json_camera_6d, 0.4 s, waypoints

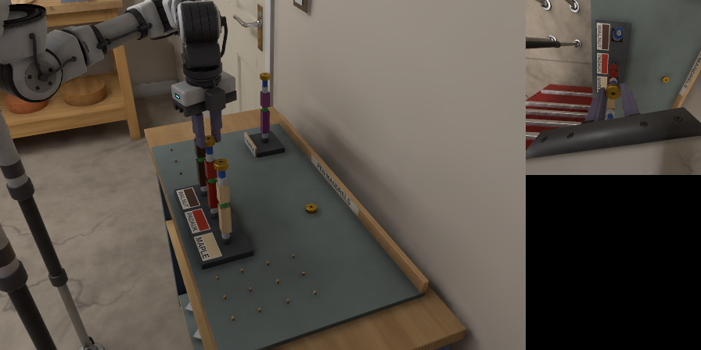R -106 -72 880, 0 81 58, 78 -37 51, 25. Base. Camera 685, 0 -81 -58
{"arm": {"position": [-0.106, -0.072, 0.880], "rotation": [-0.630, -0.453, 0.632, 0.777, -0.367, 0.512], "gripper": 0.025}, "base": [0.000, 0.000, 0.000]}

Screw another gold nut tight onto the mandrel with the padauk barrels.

{"arm": {"position": [-0.106, -0.072, 0.881], "rotation": [-0.632, -0.452, 0.630, 0.775, -0.368, 0.514], "gripper": 0.040}, "base": [0.000, 0.000, 0.000]}
